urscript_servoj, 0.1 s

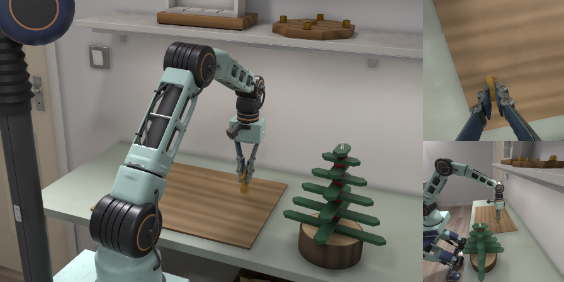R joints 6 36 1 81 0 63 -7, 598 -52 94, 1 0 -100, -4 100 0, 9. Torso joints 317. Base. Camera -661 -467 746, 85 36 -38, 39 -92 2
servoj([0.1062, 0.6323, 0.0199, 1.4051, -0.0079, 1.0983, -0.1245])
rq_move(238)
set_torso([0.317])
set_base([0.000, 0.000, 0.0000])

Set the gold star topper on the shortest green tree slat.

servoj([0.1587, 0.5127, 0.0351, 1.5239, -0.0122, 1.1050, -0.2407])
rq_move(255)
